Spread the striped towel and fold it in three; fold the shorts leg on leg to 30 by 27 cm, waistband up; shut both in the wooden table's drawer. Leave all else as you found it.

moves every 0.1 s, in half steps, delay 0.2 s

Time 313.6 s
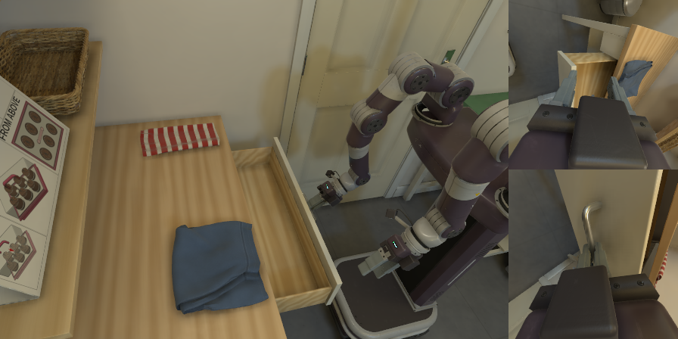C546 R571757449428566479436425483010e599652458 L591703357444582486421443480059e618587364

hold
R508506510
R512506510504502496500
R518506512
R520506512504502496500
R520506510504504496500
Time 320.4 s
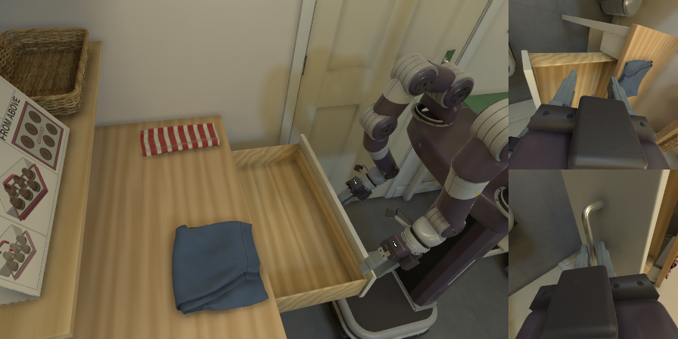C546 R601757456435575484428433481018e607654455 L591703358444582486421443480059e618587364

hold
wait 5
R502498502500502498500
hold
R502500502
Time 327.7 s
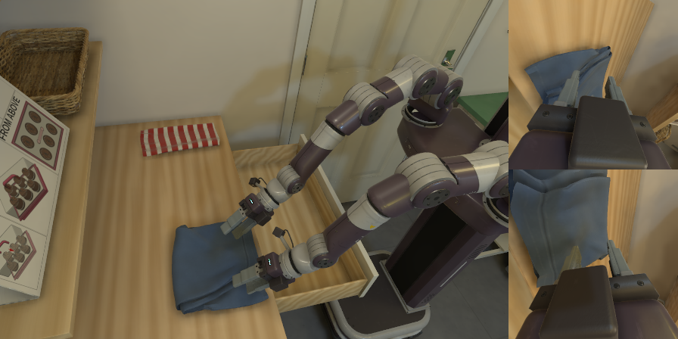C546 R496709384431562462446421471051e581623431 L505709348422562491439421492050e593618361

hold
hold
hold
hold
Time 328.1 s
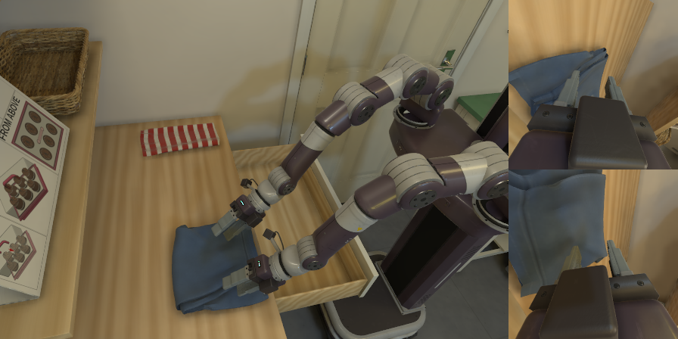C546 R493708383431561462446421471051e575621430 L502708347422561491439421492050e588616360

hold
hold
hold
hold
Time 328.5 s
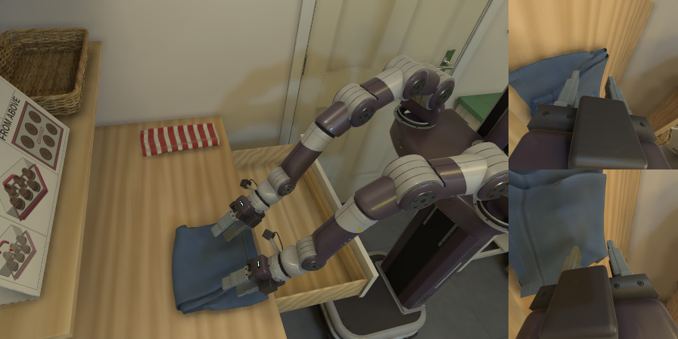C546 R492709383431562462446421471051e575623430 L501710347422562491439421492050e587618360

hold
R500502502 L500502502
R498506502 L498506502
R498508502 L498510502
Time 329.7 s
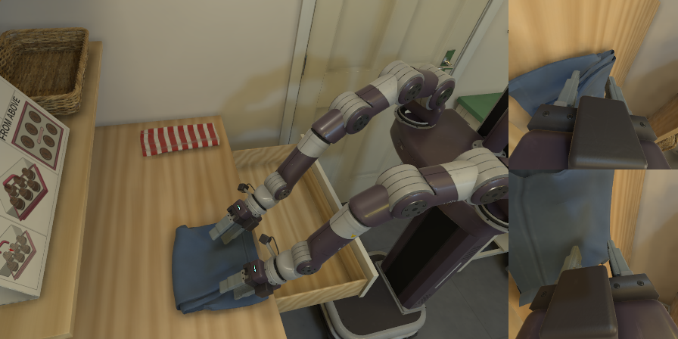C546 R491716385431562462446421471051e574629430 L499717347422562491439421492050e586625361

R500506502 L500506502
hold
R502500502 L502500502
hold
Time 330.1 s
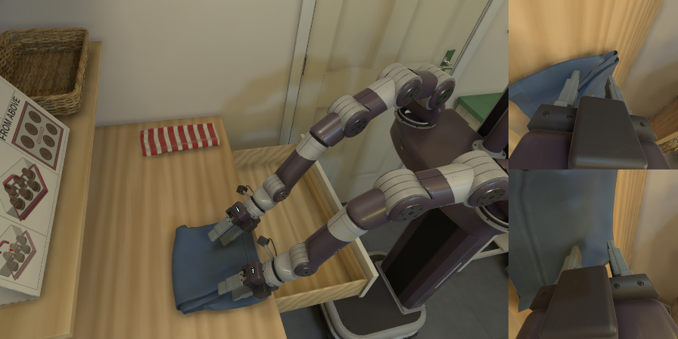C546 R490718385431562462446421471051e574633431 L498719348422562491439421492050e586629361

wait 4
R502500500 L502502500
R502502500 L502504500
R502504502 L502504502
R502502502 L502504502
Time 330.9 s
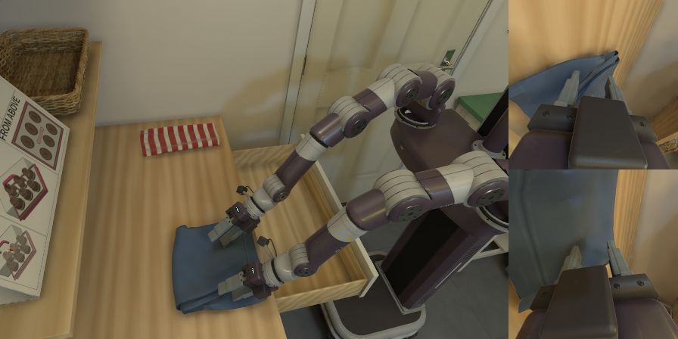C546 R490718385431562462446421471051e573633431 L498720348422562491439421492050e586629361

R502502502 L502504502
R502504500 L502504500
R502504500 L502504500
R502498500 L502498500
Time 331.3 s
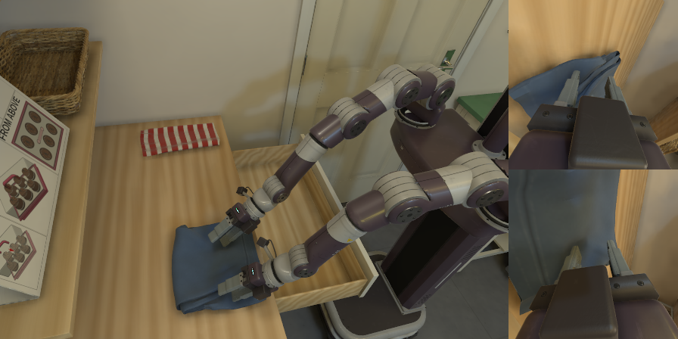C546 R490719385431562462446421471051e573634431 L498721348422561491439421492050e586630361

hold
hold
R502498502
hold
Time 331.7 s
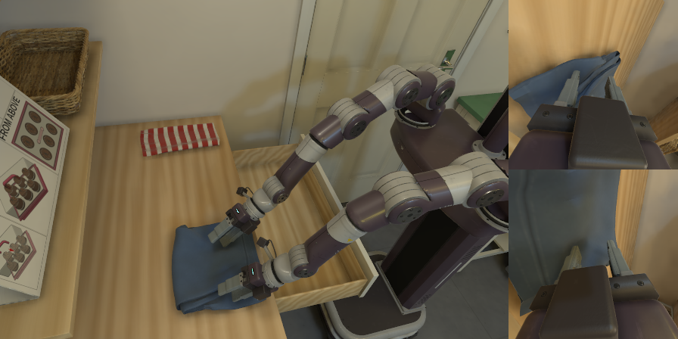C546 R490720385431562462446421471051e574635431 L498721348422562491439421492050e586630361

hold
L502500502
R502502500
R502506502
R502506502
hold
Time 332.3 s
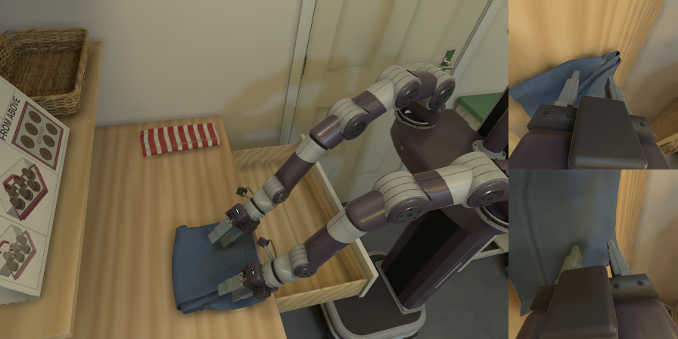C546 R490720385431562462446421471051e573635431 L498720348422562491439421492050e586630361

hold
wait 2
R502502500
hold
hold
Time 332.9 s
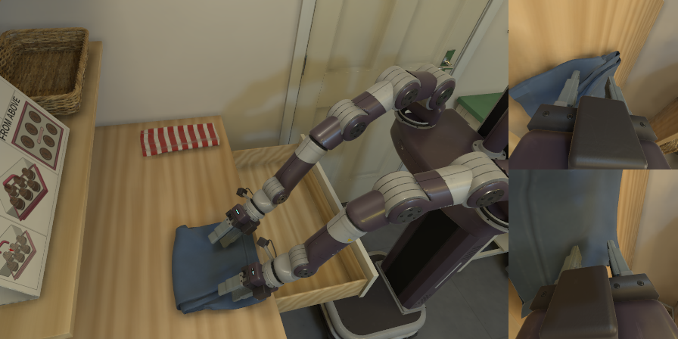C546 R490721385431562462446421471051e573636431 L498720348422561491439421492050e586630361

hold
R504500504 L504502504
R506500508 L506502506
R508500512 L510500510
R512500514 L512500514
R516500518 L516500518
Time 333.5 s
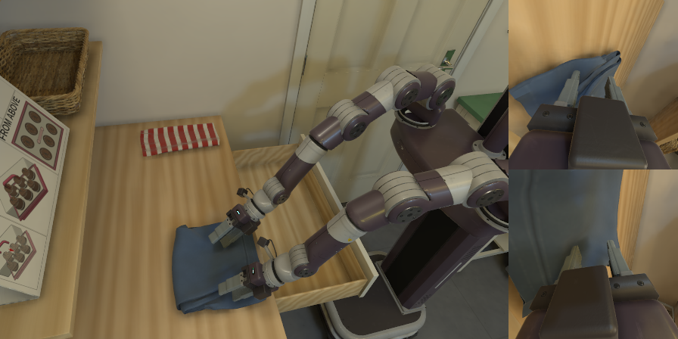C546 R490721385431561462446421471050e574636431 L498721348422561491439421492050e586630361

R518500520 L518500520
R516500520 L518500520
R516500520 L516500520
R516502522 L516500520
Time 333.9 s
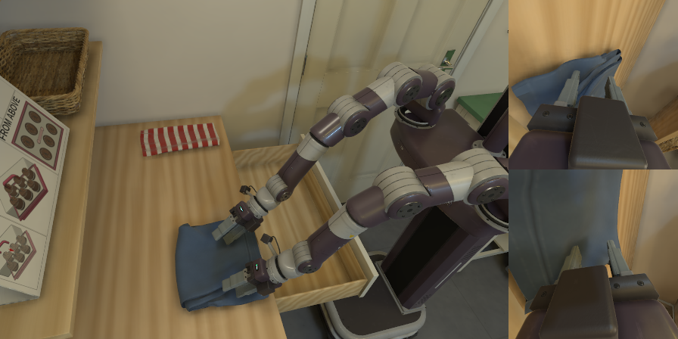C546 R493721388431561462446421471050e574633432 L501721351422561490439421492050e586628363

R516500522 L516500522
R518502522 L516500522
R518500522 L516500520
R516500520 L518500520
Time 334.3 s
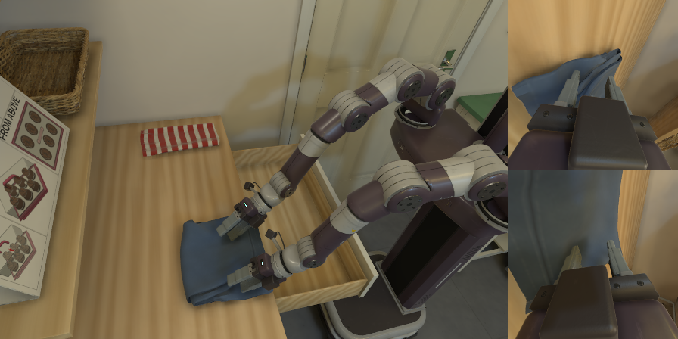C546 R496721392431561462446421471050e574630433 L504721355422561490439421492050e586626365

R516502520 L518500520
R516502520 L516500520
R518500522 L516500520
R518500522 L516500520
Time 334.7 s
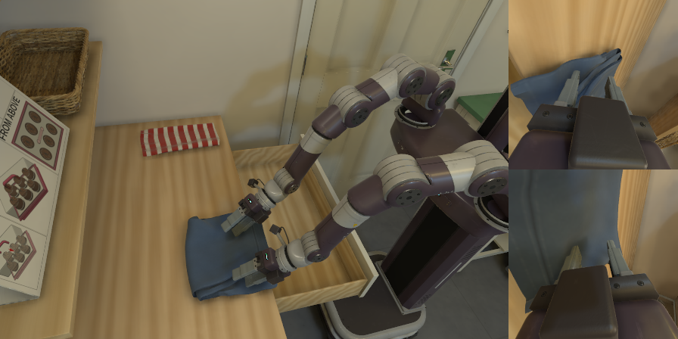C546 R499721396431561462446421471050e574627435 L507721359422561491439421492050e586624368

R518502522 L516500520
R516502520 L516500520
R516502520 L516500520
R516500518 L516500520
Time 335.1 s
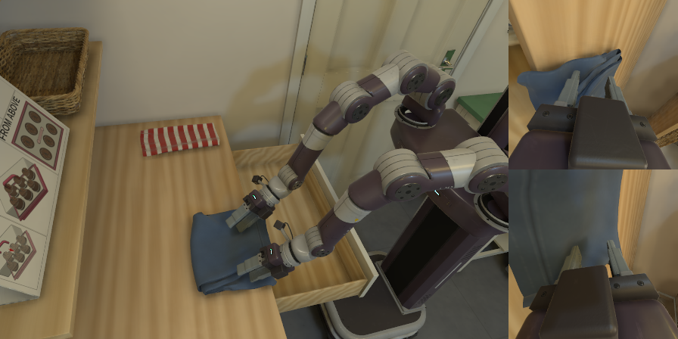C546 R502721400431561462446421471050e574625437 L510721363422561491439421492050e586623370

R514500518 L514500516
R510502514 L510500512
R508502510 L508500510
hold
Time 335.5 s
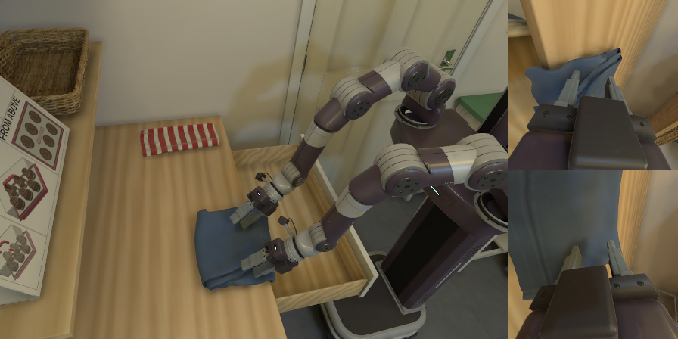C546 R505721403431561462446421471050e574623438 L513721366422561491439421492050e587622373

hold
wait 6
R504492502 L502494502
R504482504 L504484502
R506470504 L506472502
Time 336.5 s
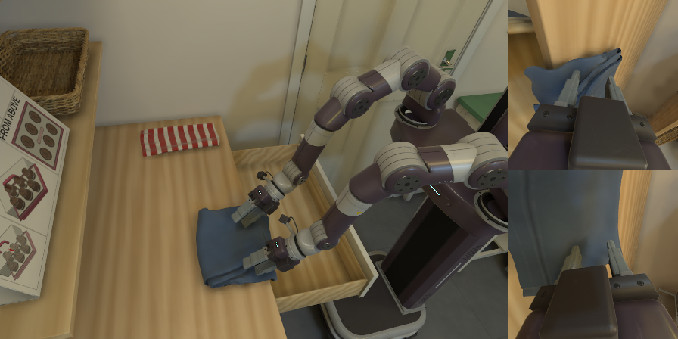C546 R506721404431561462446421471050e574623439 L514721367422561491439421492050e587622373

R508462502 L508466502
R514468502 L514470504
R518478504500502502503 L520480504498498502503
R526488510498502504500 L526488506498498504500
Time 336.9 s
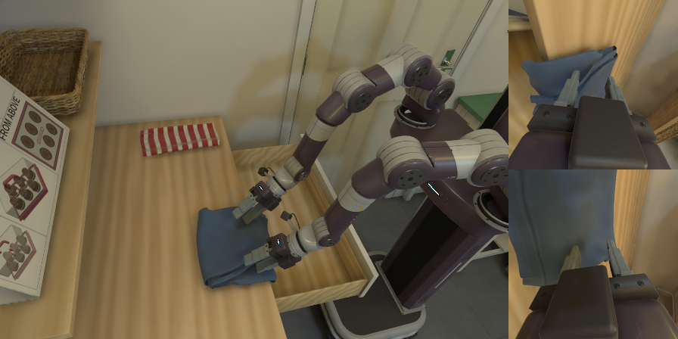C546 R507716405431562462446421471051e575618439 L515716368422562491439421492050e588617373

R534492514498500506500 L534494508498500506503
R542494518498500506500 L544496510498500506500
R548496520498500506505 L550494512498500506503
R552498522498500506500 L552496512500500506500
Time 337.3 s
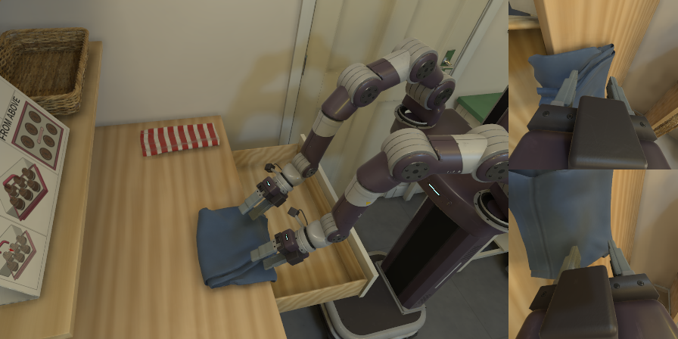C546 R512713406429560462447420472054e577614439 L520714369420560490441420493056e589613375

R550498522498500506503 L552498512500500506503
R546498520496500506500 L548500510498500506500
R542500518496500506505 L544500510498500508504
R538504516496500506500 L542504510498500508500
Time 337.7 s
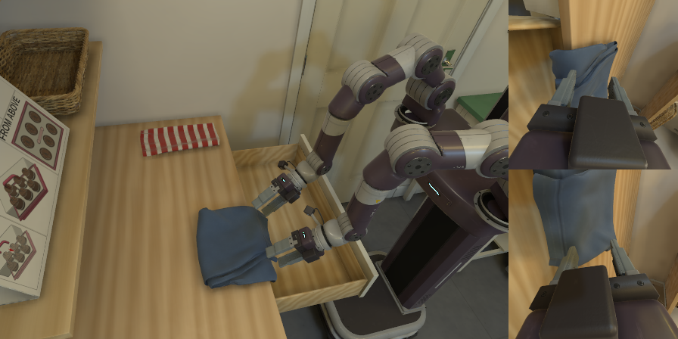C546 R522712411427556462451417473062e580612440 L531713371418556489444417493062e590612377

R536510516496500508504 L540508510498500510505
R536516514496500508500 L540514510498500510500
R536520514496500508504 L538520510498500510504
R536524514494500510500 L538526510498500510500
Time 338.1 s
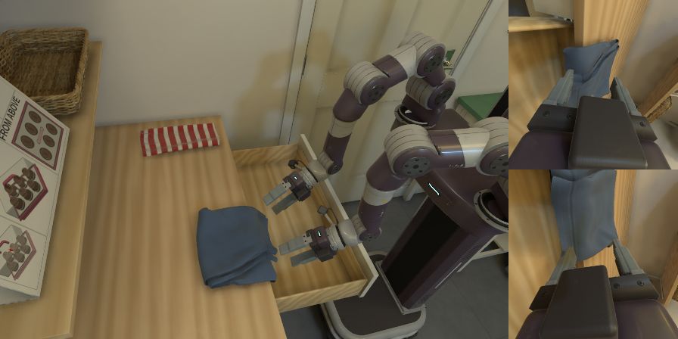C546 R530713414424551460455414476071e582614441 L540714373415551489449414494071e591615379

R534526514494500510504 L536528510498500510503
R530526512496500508500 L534528510500500508500
R526526510498500506500 L530524508500500508500
R518520508498500504500 L522520504
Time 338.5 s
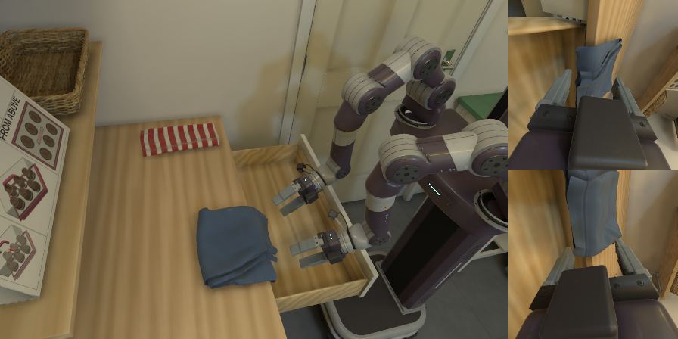C546 R537718417421545458460411479079e582623441 L547719375412545488455411495078e591625382

R516514506498500504500 L516514504498500504500
hold
R504500500 L506502502500500500503
L502498500
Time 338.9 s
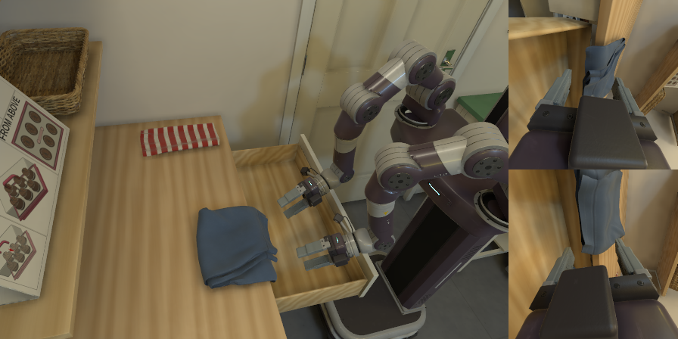C546 R541723419419542458463409480079e583630441 L552724376410541488459409495078e592632385

hold
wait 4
L502500498
hold
hold
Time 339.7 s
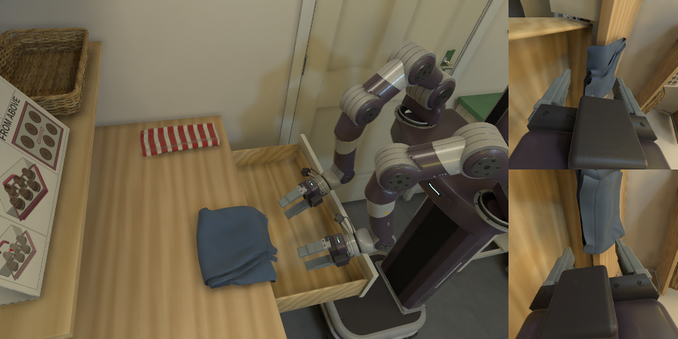C546 R542723419419541458464409480079e583630441 L552724376410541488459409495081e593633385

hold
R500502502498500502503 L498500502500500504500
R498504504496500504507 L494504502500502506505
R494508504496500508500 L488508502498504510500
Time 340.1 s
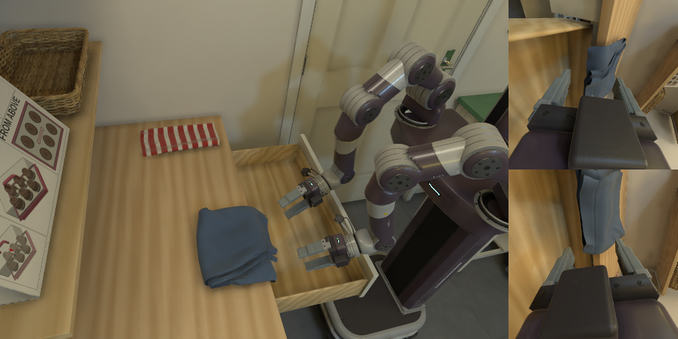C546 R542723419419541458464409480079e583630441 L552724376410541488459409495081e592633385

R490510504494500512505 L484512502498504514508
R488512502492498514500 L480512502498504516500
R486512502490498516503 L478512502498506518503
R486512500492500514500 L476512502500506516500
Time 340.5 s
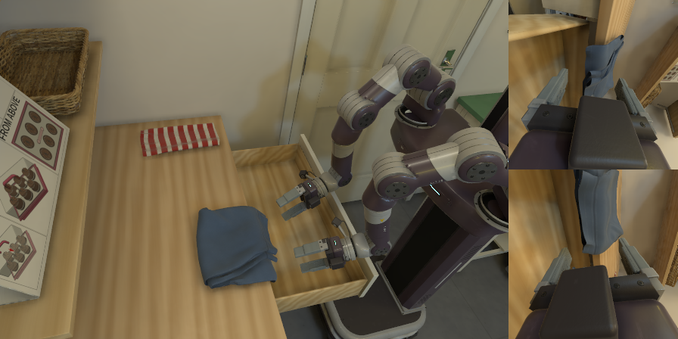C546 R540725420417534456470406484091e583636443 L549727377406533490467406497091e593638384

R484510496494500512500 L476512500500504514500
R482508490496500510500 L476512500500502510500
R478508488496500506500 L474512498498500508500
R476506486496500504500 L472510498498500506500
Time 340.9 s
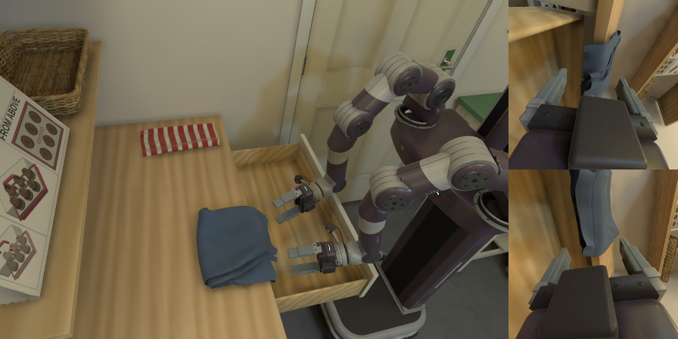C546 R536728419414523454480403489094e583645445 L544729377403523493477403498094e594647382

R474504484496500506500 L472508498500500506500
R474502482 L472504496
R474498484 L470500496500500504500
R472494482500500502500 L468498496
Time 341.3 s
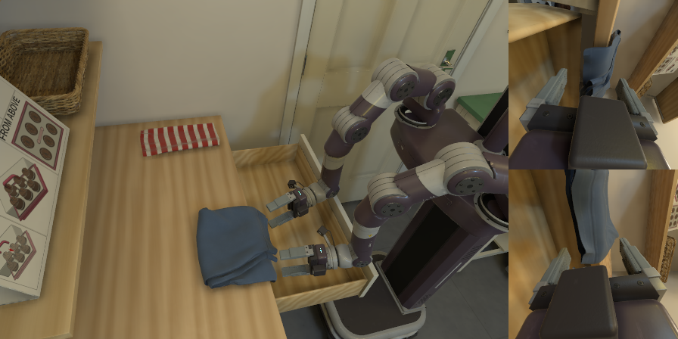C546 R530730416413518453484402492094e583650444 L537732377402518493482402499094e594652381

R470496482 L466496498
R470496484 L468494498
R474494486500500498497 L472494498500500498497
R484490490 L480490498
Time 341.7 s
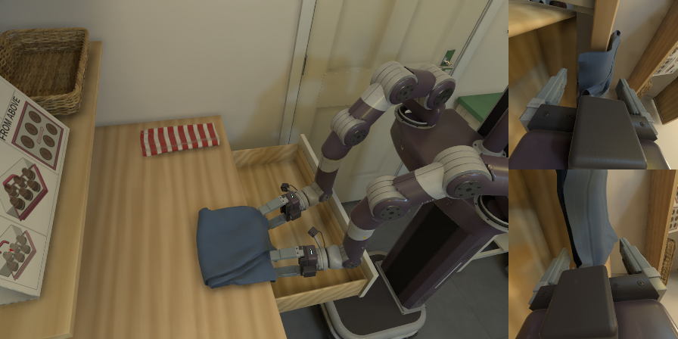C546 R523729412413517453485401492094e582651443 L530732376402516493484401499094e594654380

R492488494502500496496 L490488500502500496496
R496484496504500496500 L496482500502500494500
R498480498504500496500 L500476500500500494500
R500480500502500496500 L500478498500500496500
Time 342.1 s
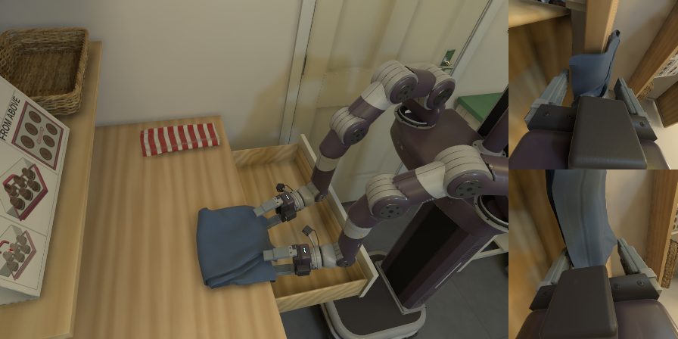C546 R520728410414519453483402491087e581649442 L526730376402519493481402498087e592652379

R502486500 L500482500500500496500
R502492500500500498500 L500488500
R500496500500500500497 L502494500500500500497
hold
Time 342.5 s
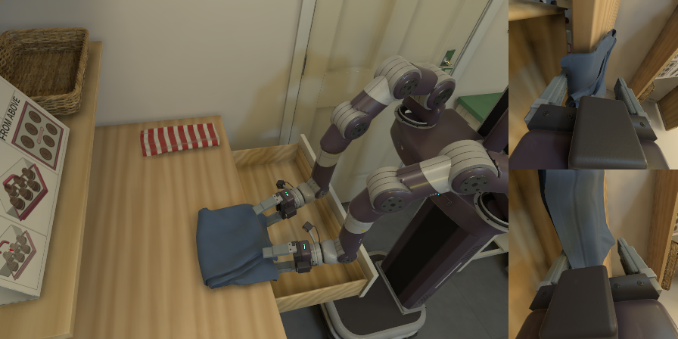C546 R519725410414522454480402490087e580644442 L525726376403522493478402499087e591646379

hold
R502496500
hold
hold
hold
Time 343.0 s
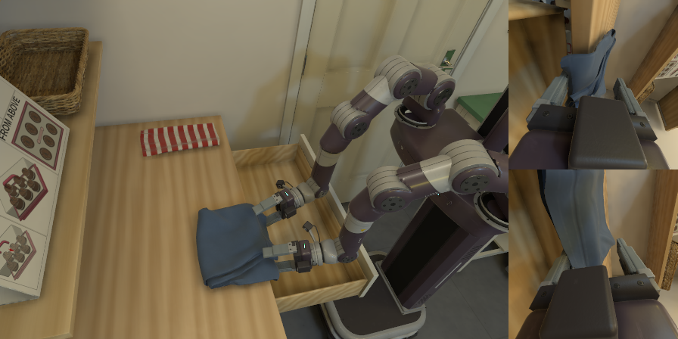C546 R519725410414522454480402490084e580644442 L525726376403522493478402498084e591645379

L504498500
R504496500500500500495 L506496502500500500496
R506494500 L508494502
R506492500502500500494 L512490502500500500491
R506492502 L514488502
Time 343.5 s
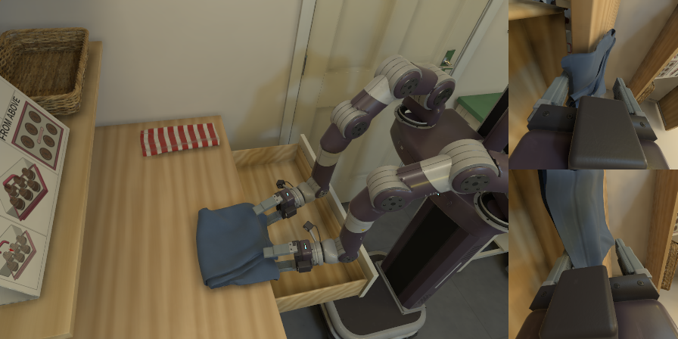C546 R520724410414522454480403490079e580643442 L526725376403522493478402498080e591645379

R506490502500500500489 L512488500500500498489
R506492502 L510486500
R504492502500500500493 L510484500500500500494
hold
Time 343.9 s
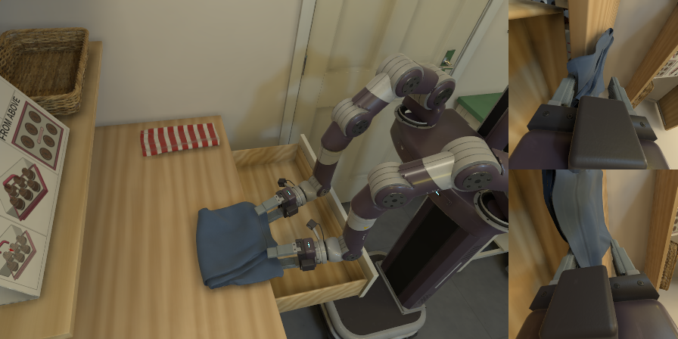C546 R521723410414523454480403489062e580642441 L528724376403523493477403498062e591642380

R500496500500500500496 L498496500500500500496
R498498498502500498500 L492498498500500498500
R496500498 L488498498
L488498498
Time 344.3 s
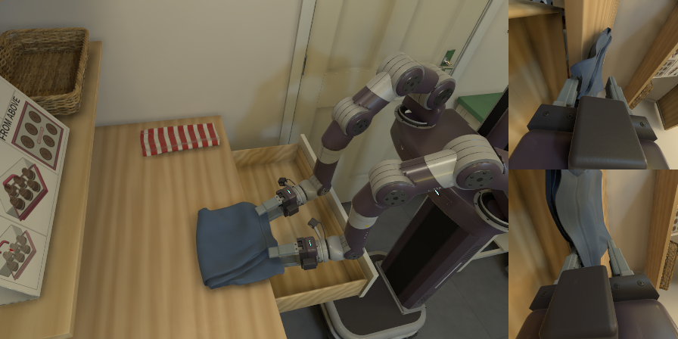C546 R521722411414523454479403489052e580641441 L528722376403523493477403498052e591640380

R498500500 L492500500
L496498500
L500498500500500500497
R502498500
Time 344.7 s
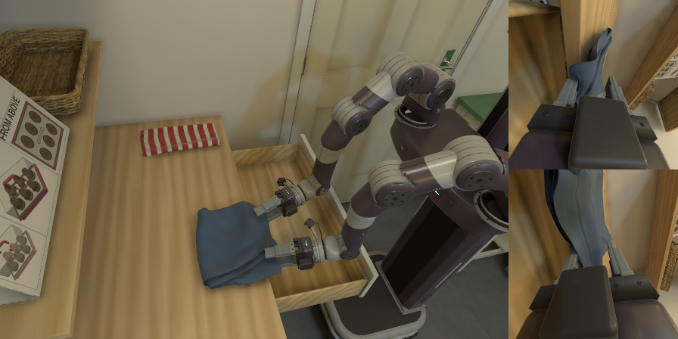C546 R520723410415524454479403488052e580640441 L526722376403524493476403498052e590640379

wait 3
R506498502500500500497 L508498500
R510498502500500500496 L512498502
R512498502 L514498502
R512498502 L514498502500500500497
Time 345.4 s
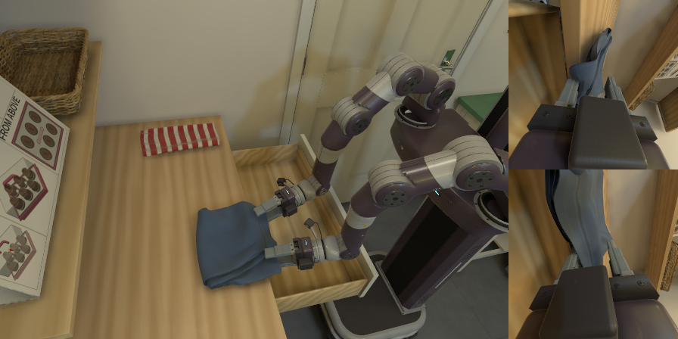C546 R520723410415524454479403488050e580640441 L526722376403524493476403498049e590640379

R512498504 L516498502
R512498504500500500490 L516498502500500500490
R514498504 L514498502
R514500502498500500487 L514500502500500500487
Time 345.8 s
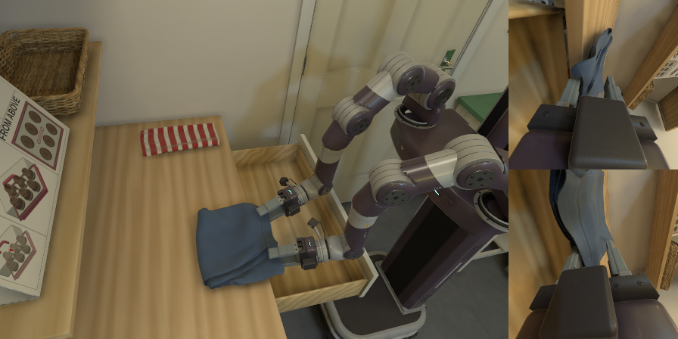C546 R522723411415525454479403488048e580640441 L529722376403524493476403498046e591640380

R514502502 L514502502
R512502504 L512504502
L508502502
hold
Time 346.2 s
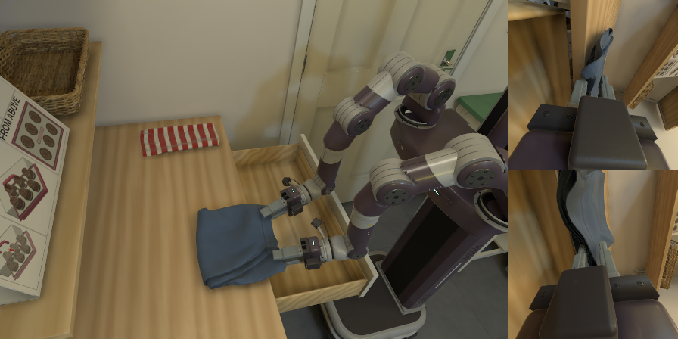C546 R525723412415524454478403489025e581640441 L532723376403524493476403498025e591640380

L504498500
hold
R502498500500500500490 L502498500500500500490
hold
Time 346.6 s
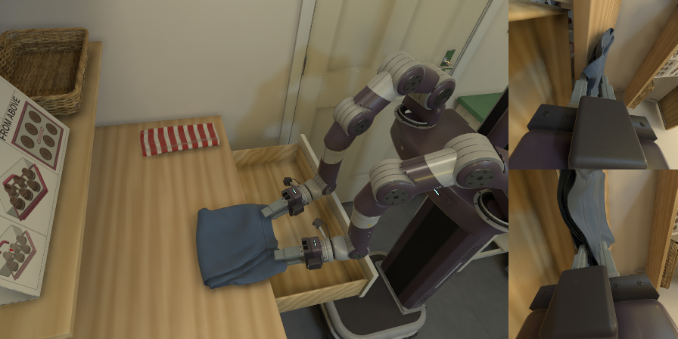C546 R525723412415524454478403489025e581641441 L533723377403525493476403498025e591640380

hold
hold
R502498500500500500493 L502498500500500500493
R502498500500500500493 L502498500500500500493
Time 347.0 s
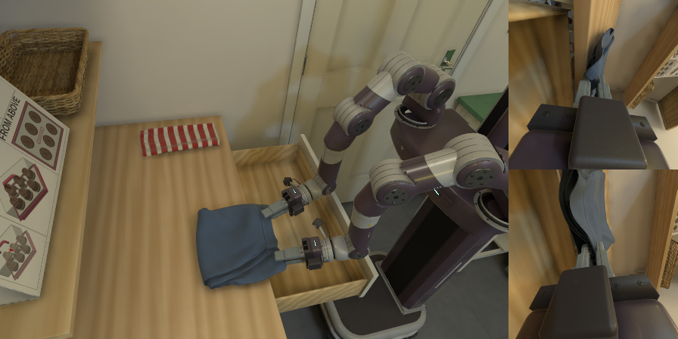C546 R525723412415524454478403489015e581641441 L533723376403525493475403498015e591640380

L502498500500500500494
L502498500500500500494
L502498500500500500495
hold
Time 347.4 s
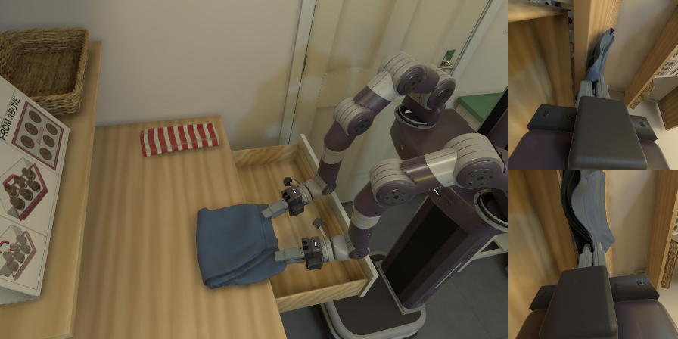C546 R526723412415525454478403489007e581640441 L533723376403525493475403498010e591640380

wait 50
R504498500 L504498500
R508498502 L506500502
R510500502 L510500502
R512502504 L512500502
R516502504 L514502504
R518502504 L516502504
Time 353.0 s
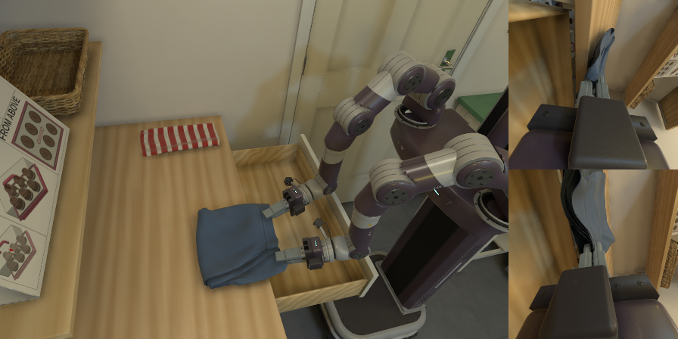C546 R526724412415525454478403489007e581641441 L534723377403525493475403498010e591640381

R516502504 L518502504
R516502504 L518502504
R516502504 L516504504
R514502504 L514502504
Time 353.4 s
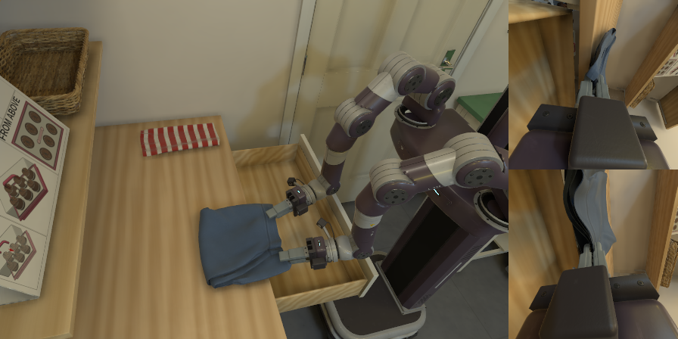C546 R529724413415525454478403489007e582641441 L536724377403525493475403498010e592641381

R510502502 L510500502
R508500502 L508500502
hold
R504498500
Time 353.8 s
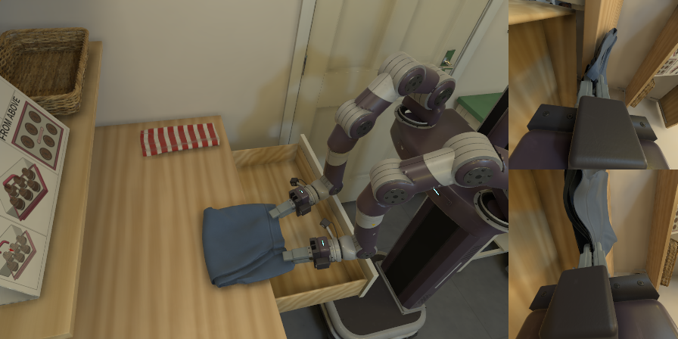C546 R532725414415525454478403489007e583642441 L539725378403525493475403498010e593642382

hold
hold
R502500500500500502504 L502500500500500502510
R502504502500500502527 L502504502500500502526
R502508504 L504508504500500502500
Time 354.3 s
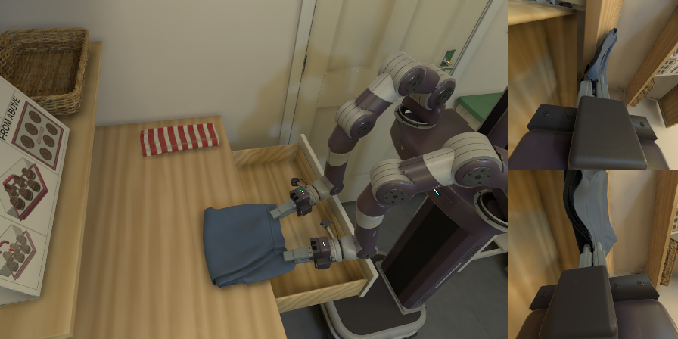C546 R532725414415524454478403489007e583642441 L539725378403525493475403498010e593642382

R502512504500500502525 L504512504500500502526
R504514506 L504516504500500504500
R504516508500502502516 L504518502500500504515
R502516508498502504500 L506520502
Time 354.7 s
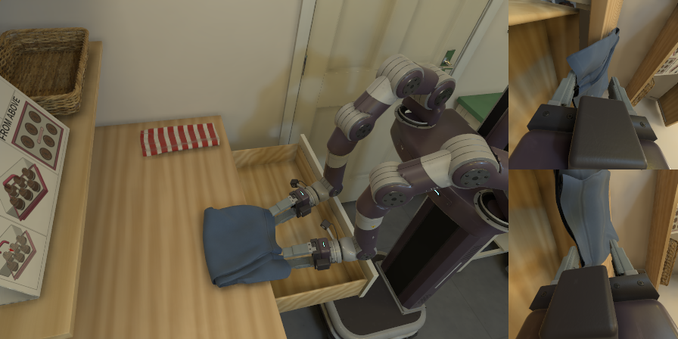C546 R532728414414523454480403489059e583645441 L540728379403523493477403498062e593645383

R502518508498500502513 L504520502500500502511
R502516508 L504518502
R502512508500500502506 L504516500500500502506
R502510506 L504510500
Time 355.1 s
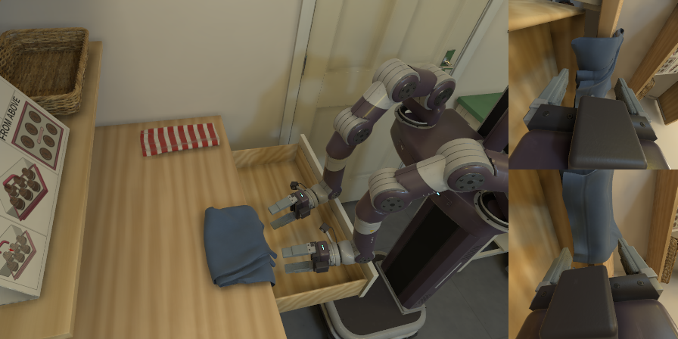C546 R533732416414522454481402490089e584650443 L540732379403521493479402498089e595651384

R502506504 L502506500
L502504500
L502500500
R502500500
